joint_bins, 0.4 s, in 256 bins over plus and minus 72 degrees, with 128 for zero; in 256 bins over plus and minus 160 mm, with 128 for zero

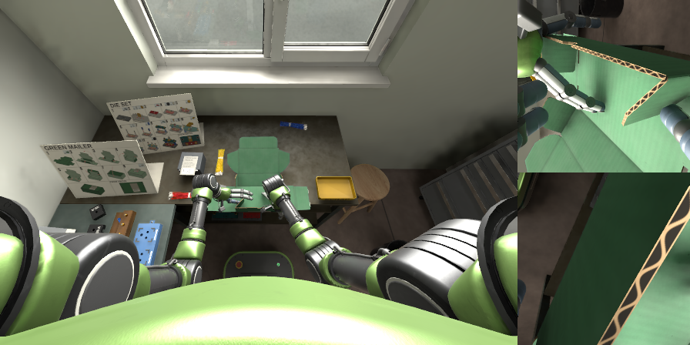R joints -25 1 77 -5 -105 -7, 408 -75 744, 21 10 -97, 82 53 23, 126, tips 0 -72 146, 12 81 143, -12 80 143. L joints -1 -6 89 16 -84 -92, 415 70 821, -1 -83 -56, 0 56 -83, 89, tips 0 54 146, 12 -52 147, -12 -51 146. Torso joints 713. Base. Head 0 62. Camera 94 0 1700, 47 0 -88, 0 -100 0

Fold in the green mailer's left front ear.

128 128 128 128 128 128 220 128 135 130 128 123 130 128 123 130 123 124 131 127 129 132 177 128 128 128 128 128 128 128 128 128 128 128 128 128 128 128
